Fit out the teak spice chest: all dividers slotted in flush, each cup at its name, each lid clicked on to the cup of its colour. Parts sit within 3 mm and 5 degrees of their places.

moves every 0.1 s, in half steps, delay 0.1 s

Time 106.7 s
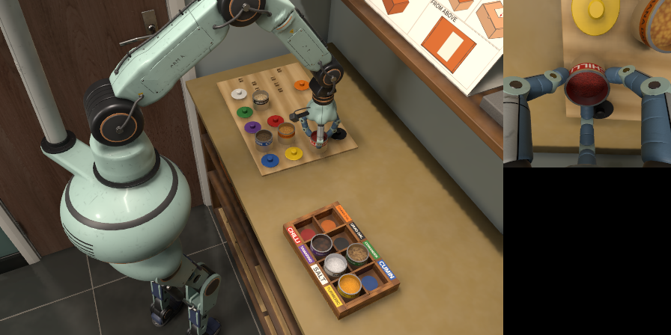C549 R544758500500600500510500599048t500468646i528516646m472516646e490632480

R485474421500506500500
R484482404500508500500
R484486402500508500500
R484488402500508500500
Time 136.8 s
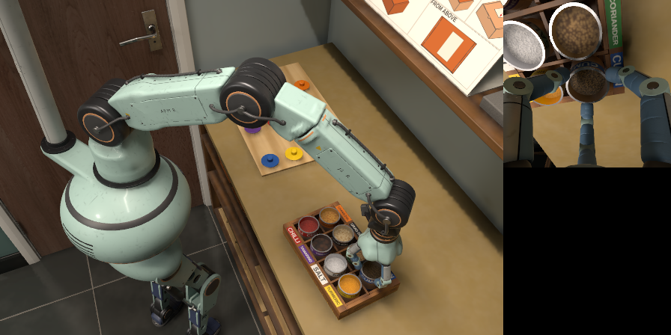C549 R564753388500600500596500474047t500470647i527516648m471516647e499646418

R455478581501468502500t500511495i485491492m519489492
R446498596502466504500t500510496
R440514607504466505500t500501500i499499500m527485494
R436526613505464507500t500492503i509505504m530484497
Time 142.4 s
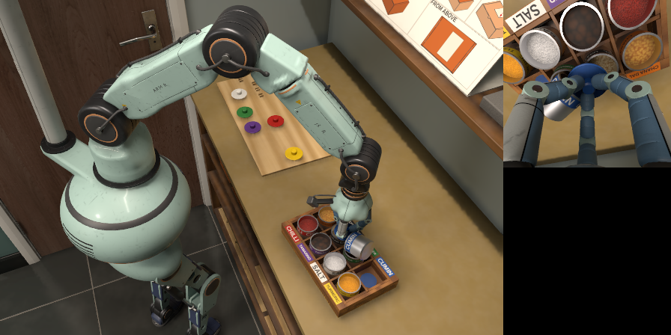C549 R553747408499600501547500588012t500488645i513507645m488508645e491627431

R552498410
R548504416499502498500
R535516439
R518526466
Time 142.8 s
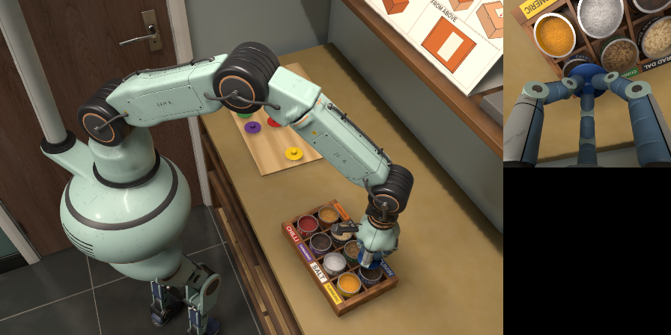C549 R564747389499600501548500588012t500488645i513507645m488508645e496639420

R510520487
hold
R500500500i477489485
hold
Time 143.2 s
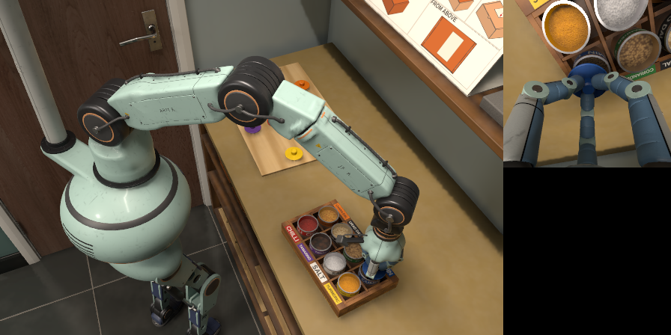C549 R566751386500600500548500588012t500488645i513507645m488508645e498645417

hold
hold
R496502506499500498500
R494506511
R497508508
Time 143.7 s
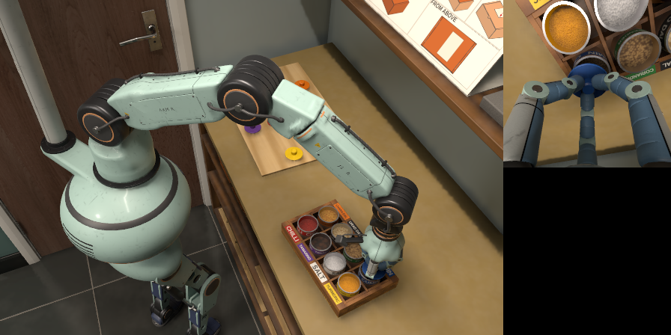C549 R565751386500600500548500588012t500488645i513508645m488508645e498644417

R499512503
R500514500
R500514500
R500514500
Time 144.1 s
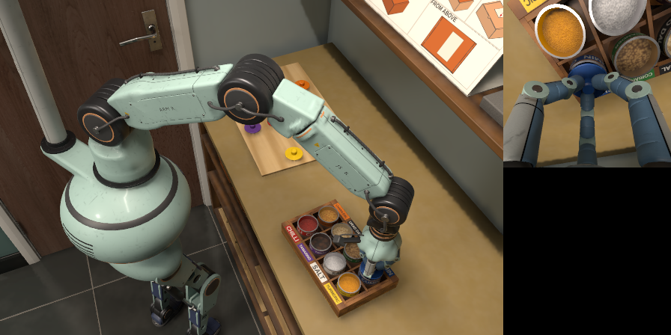C549 R565753387501600500548500588012t500488645i513508645m488508645e498644418

R500514500
R500516500
R500520500
R500522500
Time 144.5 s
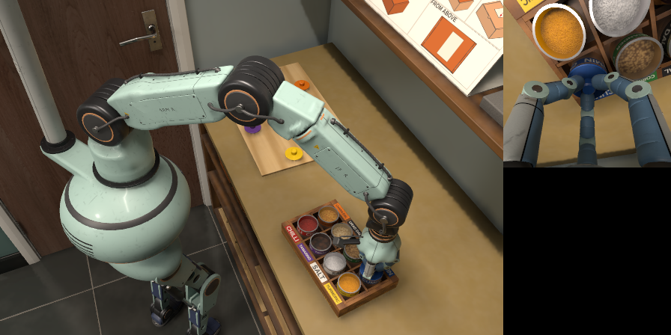C549 R565754387501600500548500588012t500488645i513508645m488508645e498645418

Rt500516491i479487486m521487486
hold
hold
R498510501
R498502501t500512493i484490490m516490490
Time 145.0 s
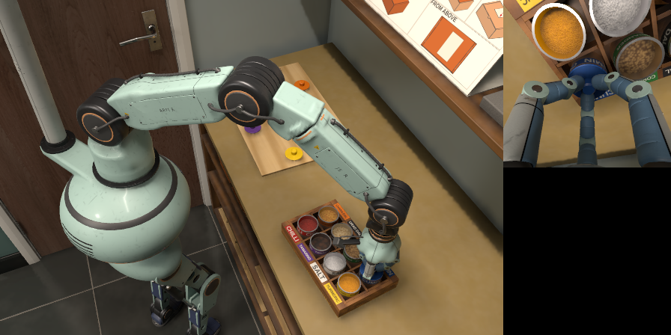C549 R565755387501600500548500588011t500488645i513508645m487508645e498645418

R500500500t500504498i494497497m506497497
R500496500t500499500i501501500m499501500
Rt500497500i502502500m498502500
R500496500t500496500i504502500m496502500
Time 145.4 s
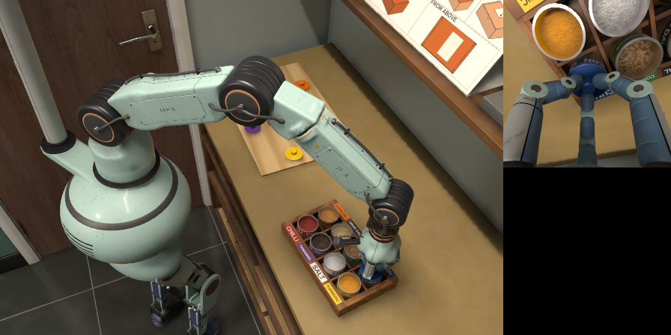C549 R565754387501600500548500588015t500486645i514508646m486509646e498645418

Rt500489500i508505500m492505500
Rt500490501i507504501m493504501
hold
hold
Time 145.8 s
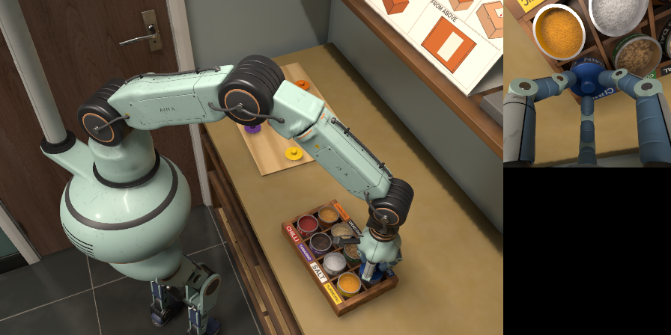C549 R565754388501600500548500588033t500476646i521512646m479513646e498644418

R499480503500498500500t500504501i497498501m503498501
R496464511
R486466537500496500500t500504500i496497500m504497500
R476478565500492500500t500505498i494496497m506496497
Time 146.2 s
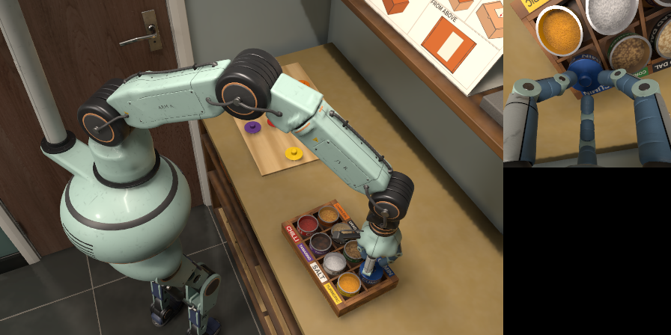C549 R564749389501600500547500588028t500478647i520511647m480512647e497641419

R471494583500490500500t500501500i498499500m502499500
R466506593500490500500
R465510596501490502500i501501501
R465510596501490502500
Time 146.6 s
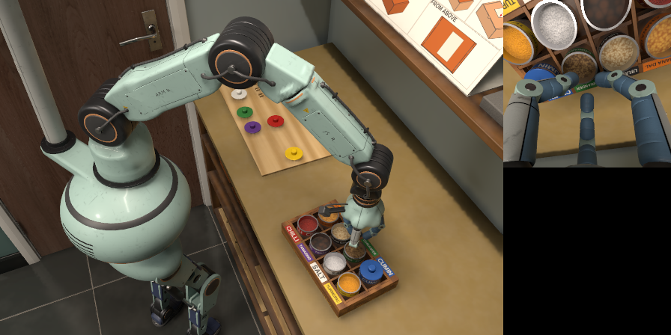C549 R557748408501600500541500591023t500480647i517510647m483510647e494631428

R465512596501490502500
R464512597501490502500
R464512597500490500500
R465510596500490500500
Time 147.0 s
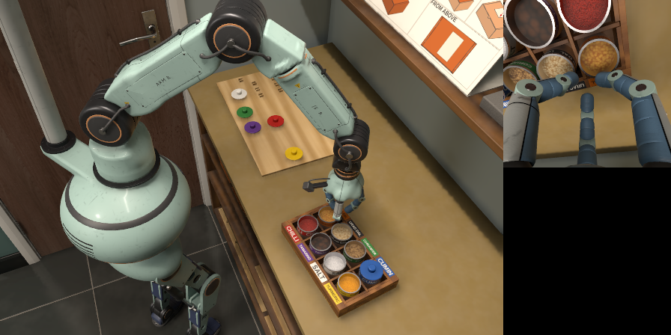C549 R549751429501600500533500594024t500480647i517510647m483510647e492625440

R465510596501490502500
R465510596503490501500
R465512594503490501500
R465512594500490500500
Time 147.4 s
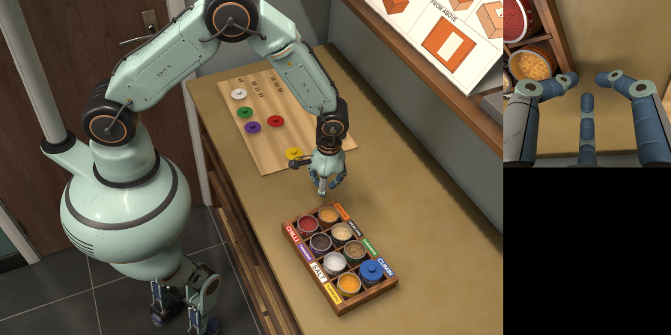C549 R542753451501600500526500597024t500480647i517510647m483510647e489622452

R465512596500490500500
R466512598501490502500
R465512596501490502500
R465512594503490501500
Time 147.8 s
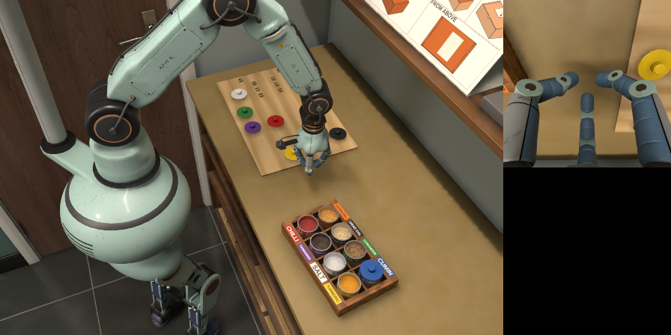C549 R534756472500600499519501598024t500480647i517510647m483510647e487621464

R464512592503490501500
R469512588500490500500
R478520564500492500500
R486524539502494499500
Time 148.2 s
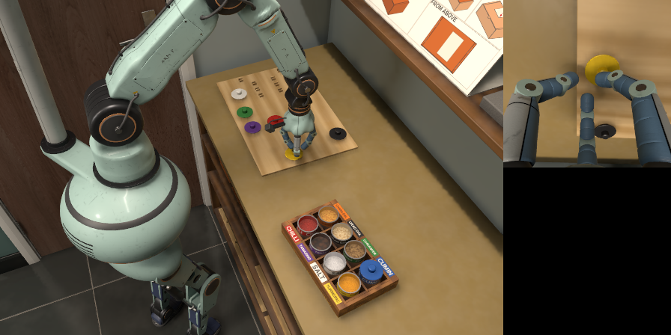C549 R526759492500600499511501599024t500480647i517510647m483510647e484622476

R495516518
hold
R500500500501500502500
hold
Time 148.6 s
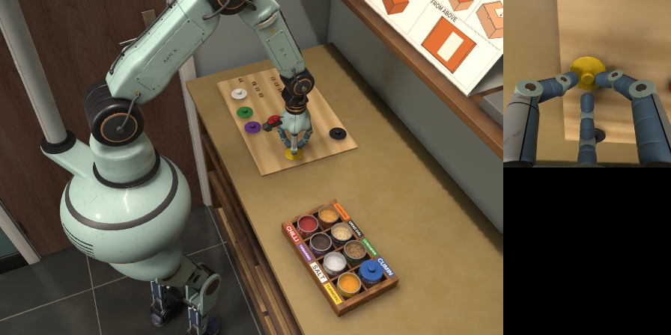C549 R525762495500600500509500600024t500480647i517510647m483510647e484624480

hold
R500514500
R498526501t500506500i496497500m505497500
R501526502
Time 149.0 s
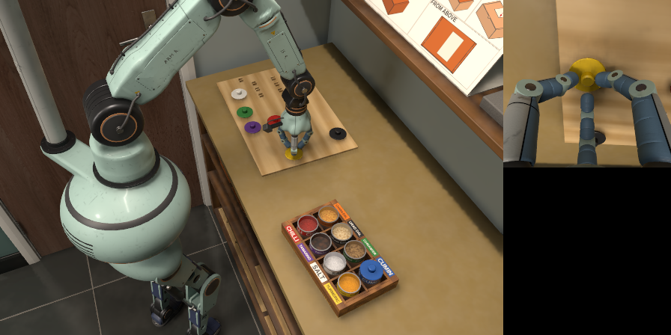C549 R525764495500600500509500600023t500480647i517510647m483510647e485625480

R500520500t500506500i496497500m505497500
Ri495498500m505497500
R498506501t500505498i494497497m506496497
Rt500512494i485492491m515491491
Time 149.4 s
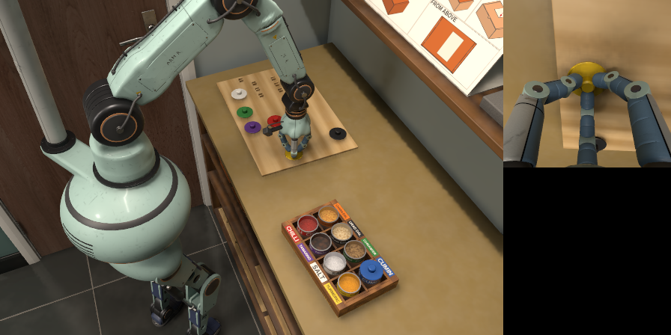C549 R525766495500600500509500600015t500485648i514508648m487508648e487628481

Rt500519489i477487484m522487484
Rt500519488i477487483m523486483
R500504500t500518489i477487484
R500500500
R499480498t500518490m522487485
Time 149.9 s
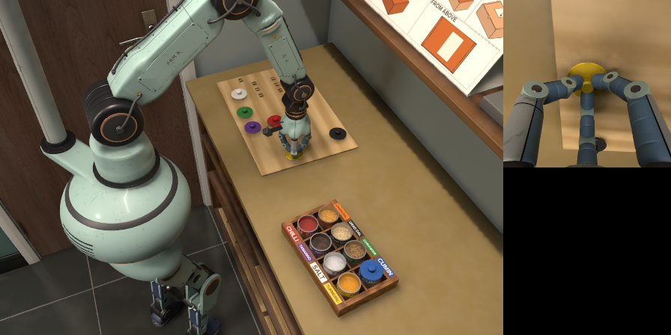C549 R525767495500600500509500600011t500486646i513507646m489507646e487628481

R501456493
R507442471
R512442442500502500500
R519456418
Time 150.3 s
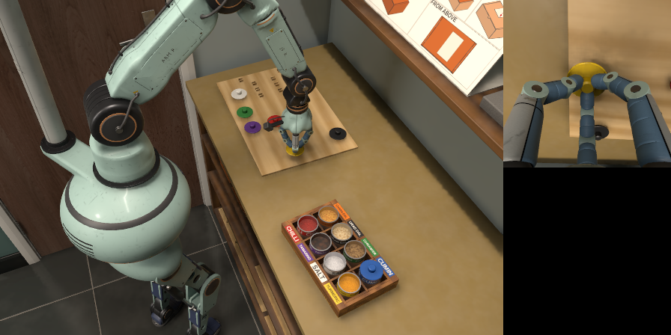C549 R526757491500600500509500600011t500486646i513507646m489507646e484622477

R522474401500502500500
R524486396
R525490397498502501500
R522492396
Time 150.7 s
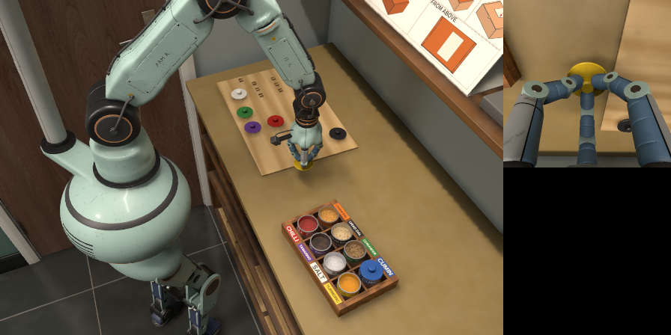C549 R531752469500600501511499599011t500486646i513507646m489507646e483617465

R522494396497502499500
R524492396
R523492394500502500500
R524492396500504500500
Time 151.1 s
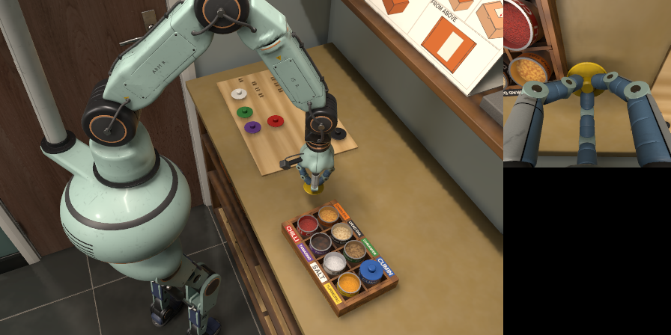C549 R536750446500600500512500599011t500486646i513507646m489507646e485617452

R522492396
R522492396
R524492396497502499500
R523494398
